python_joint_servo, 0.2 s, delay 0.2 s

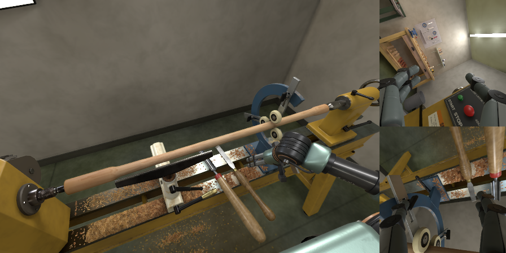R joints -23 67 128 -147 77 144, 404 -434 1067, 36 -26 -90, 28 95 -16, 126, tips 0 -75 145, 12 74 147, -12 74 147. L joints -54 24 95 -82 -98 -66, 66 592 1053, 13 96 26, 38 -29 88, 90, tips 0 54 146, 12 -53 146, -12 -52 147. Torso joints 896. Base. Head -17 46. Camera 127 -24 1659, 67 -20 -72, -29 -96 0
right.servo_j([-0.399, 1.172, 2.243, -2.563, 1.352, 2.506])
right.gripper.move(0.126)
right.move_thumb(0.000, -0.075, 0.145)
right.move_index(0.012, 0.074, 0.147)
right.move_middle(-0.012, 0.074, 0.147)
left.servo_j([-0.946, 0.420, 1.664, -1.427, -1.719, -1.148])
left.gripper.move(0.090)
left.move_thumb(0.000, 0.054, 0.146)
left.move_index(0.012, -0.053, 0.146)
left.move_middle(-0.012, -0.052, 0.147)
torso.move(0.896)
base.move(0.000, 0.000, 0.000)
head.move(-0.299, 0.801)

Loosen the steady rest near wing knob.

right.servo_j([-0.363, 1.153, 2.203, -2.537, 1.294, 2.457])
right.move_thumb(0.000, -0.076, 0.146)
left.servo_j([-0.945, 0.420, 1.664, -1.427, -1.719, -1.149])
